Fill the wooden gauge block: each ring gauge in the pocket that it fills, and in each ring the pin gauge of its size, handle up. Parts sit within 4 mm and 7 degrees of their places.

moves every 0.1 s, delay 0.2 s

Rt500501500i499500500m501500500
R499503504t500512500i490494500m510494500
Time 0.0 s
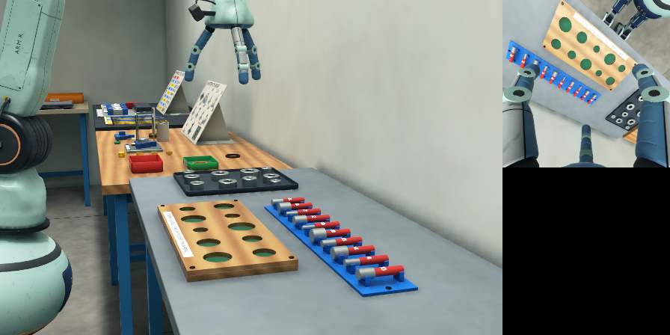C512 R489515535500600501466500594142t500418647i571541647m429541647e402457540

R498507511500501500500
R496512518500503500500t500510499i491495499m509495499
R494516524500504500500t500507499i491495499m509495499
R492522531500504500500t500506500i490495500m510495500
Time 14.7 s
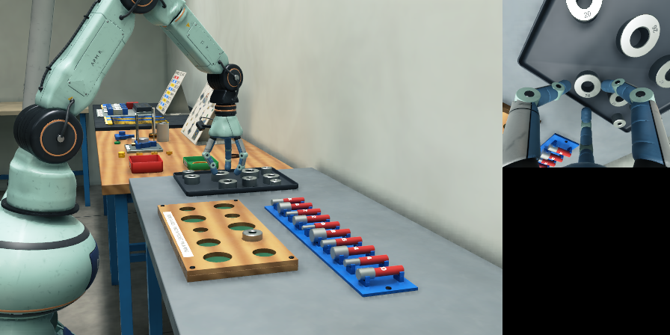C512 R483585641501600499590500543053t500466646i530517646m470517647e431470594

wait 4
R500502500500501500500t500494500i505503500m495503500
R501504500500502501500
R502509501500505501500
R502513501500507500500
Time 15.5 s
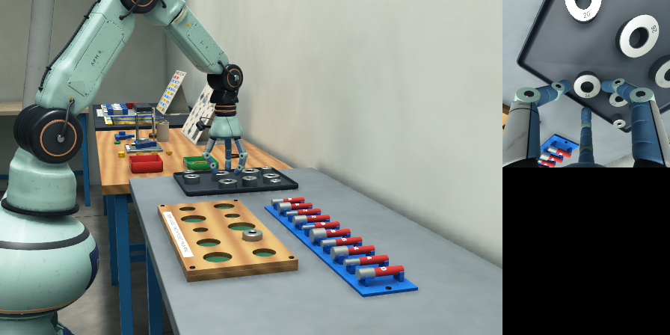C512 R483585641501600500590500543055t500464646i531517646m469518647e431470594

R501516500
R500515500500502500500
R500512500
R500509500
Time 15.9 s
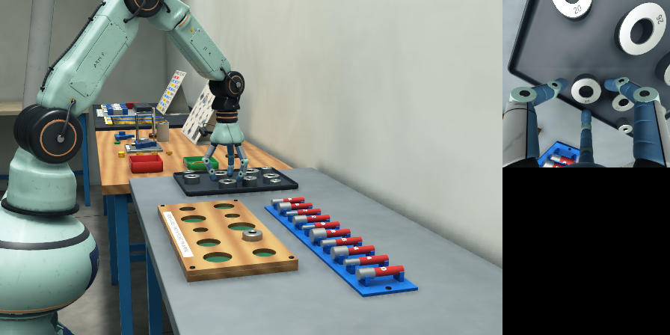C512 R484590641500600500593500536064t500460646i535520646m465520647e433472596

R500505500
hold
hold
R500500500t500506500i495497500m505497500
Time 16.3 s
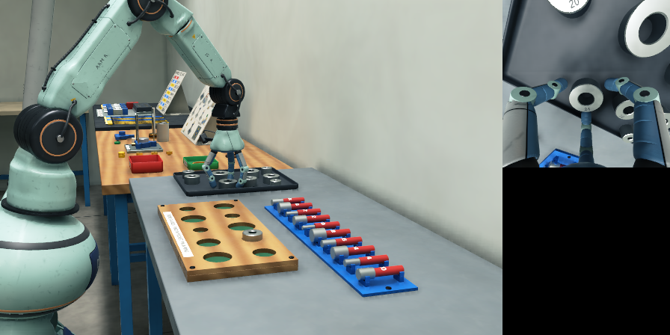C512 R484594641500600500593500536064t500460646i535520646m465520647e435474598

R500501500t500512500i490495500m510494500
Rt500502500i496498500m504498499
R500501500t500511497i485492496m515491495
Rt500504499i495497499m506497498
R500499500t500514496i484491494m517490494
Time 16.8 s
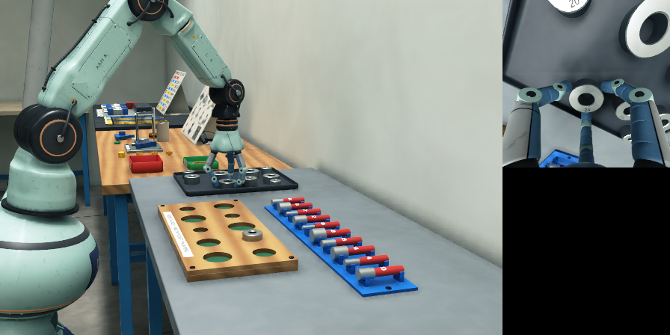C512 R484595641500600500593500536050t500467647i528516646m471517647e435474598

Rt500523491i473485486m528484486
R500498500t500526489i468482482m533482482
R500493500t500524489i470483483m531483483
R500486499t500522491i472484485m529484485
R500479493t500521491i473485486m527484486
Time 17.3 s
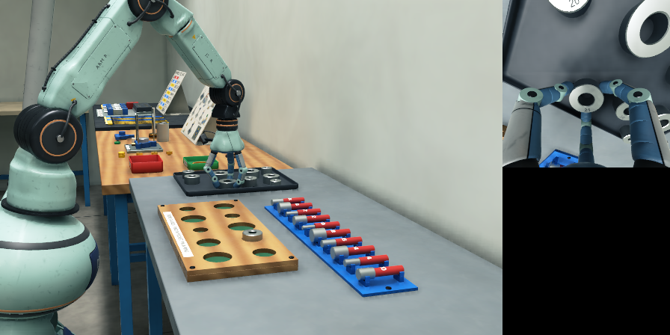C512 R484595641500600500593500536045t500470646i527515646m473515646e435474598

R500474484t500520492i474486487
R500481467m526485487
R500492453500501500500t500519492
R500498447t500519493
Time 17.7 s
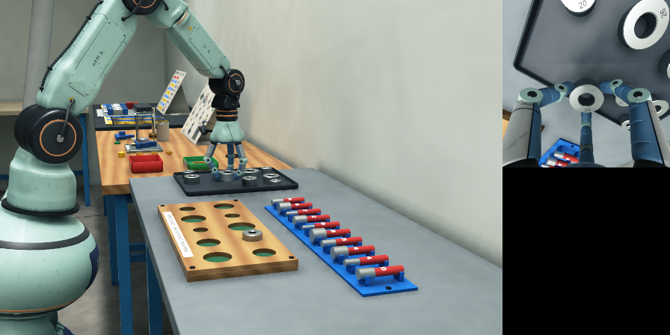C512 R484586638500600500593500536045t500470646i527515646m473516646e431470593

R500499445500501500500i475487488m525486488
R500499446
R500499445499501500500
R500499446
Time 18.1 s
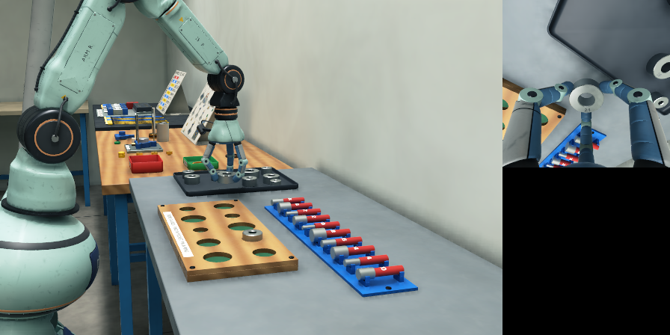C512 R484584615500600501594499534045t500470646i527515646m473515646e427464583

R500499446499501501500
R501498445
R501499445499501500500
R500499446
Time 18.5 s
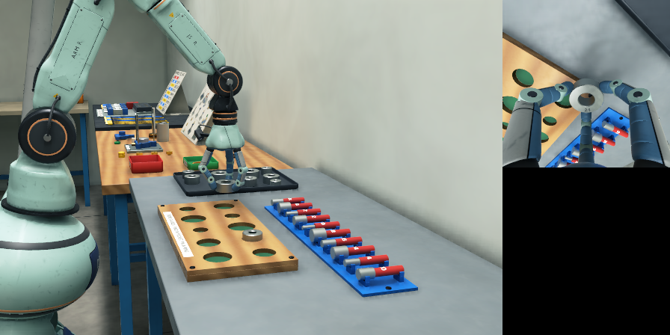C512 R484584591500600501594500533045t500470646i527515646m473515646e423462575

R500498446499501500500
R500499445
R501499444499501500500
R501499445t500518493i475488488m525487488
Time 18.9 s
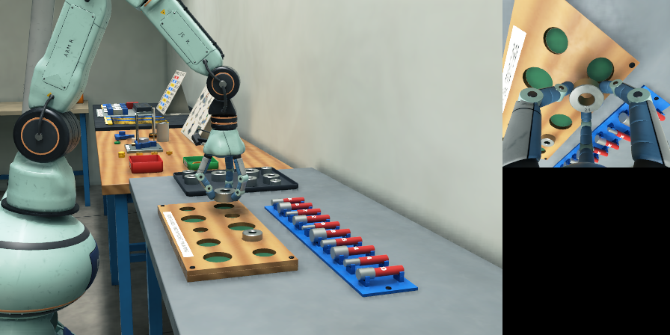C512 R485584568500600501595500532045t500470646i527515646m473515646e422461569

R501499446498501500500
R501499445
R501499445499501501500
R501499445499502500500
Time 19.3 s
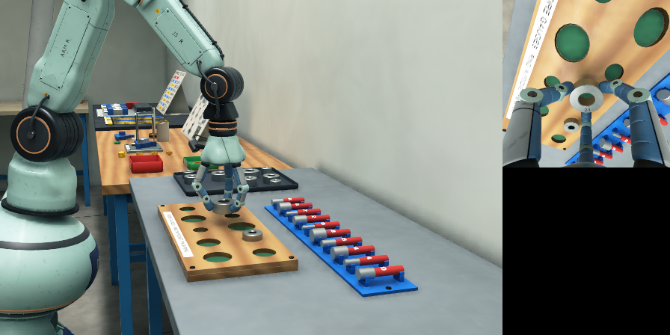C512 R485583543500600501595499531045t500470646i527515646m473515646e424462563

R501499445
R500499445499501500500
R501499446
R501499451
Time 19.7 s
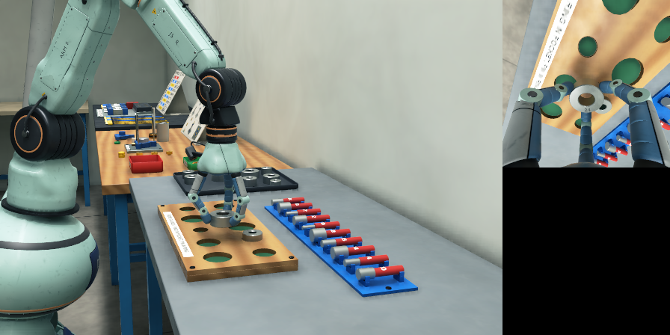C512 R485583519500600501596499529045t500470646i527515646m473515646e429464555

R501499459499501500500
R500499471
R500499483i474489488m526488488
R500499493
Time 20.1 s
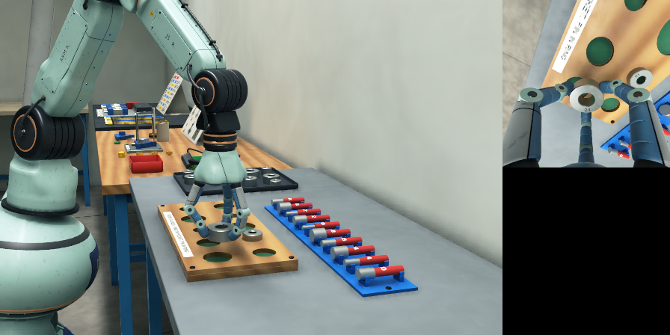C512 R486583498500600501596500528045t500470646i527515646m473515646e433468545

hold
hold
hold
hold
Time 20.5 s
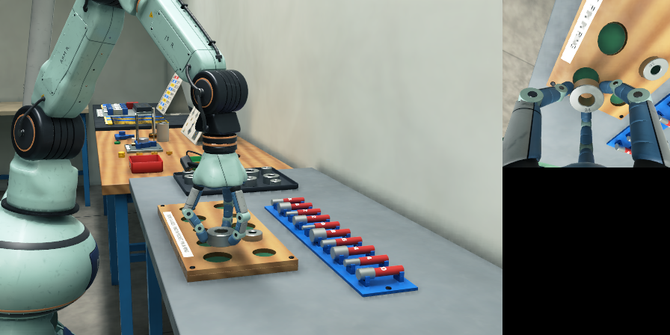C512 R486583494500600500596500528045t500470646i527515646m473516646e434469543

Ri475490489m526489489
hold
hold
R498504501t500516493i476489489m525488488
R497508503t500516494i476490490m525488489
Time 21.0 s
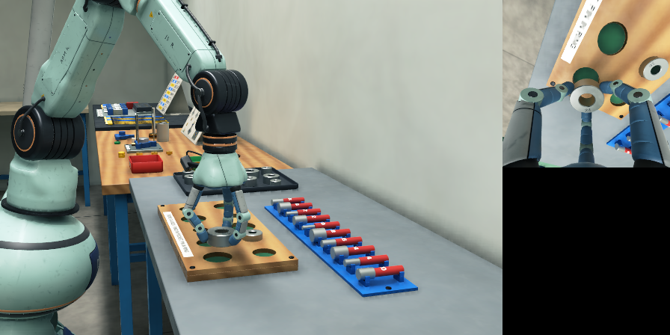C512 R486583494500600500596500528045t500471646i526516646m473516646e434469543

R497511503t500515494i477490490m525489489
R497512503
R498510502
R499508501
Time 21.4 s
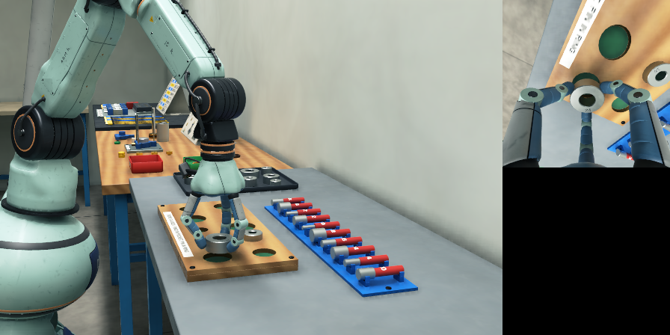C512 R484587495500600500596500527045t500471646i526516646m473517646e435470542

R499507500
R500506500
hold
hold
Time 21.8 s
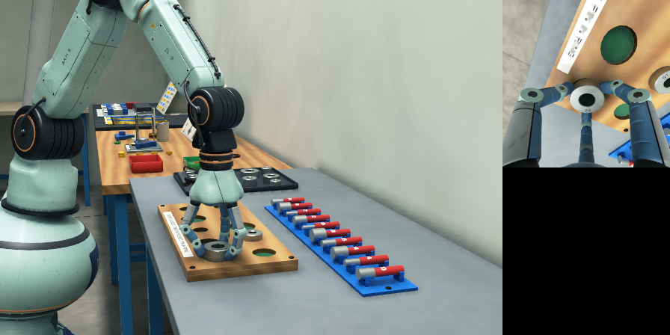C512 R484591495500600500596500527045t500471646i527516646m473517646e436471541

Rt500512496i481492493m520492493
Rt500504499i493497498m507497498
R500501500t500499500i501501500m499500500
R500499500t500497500i503502500m497502500
R500495500t500496500i504503500m496503500
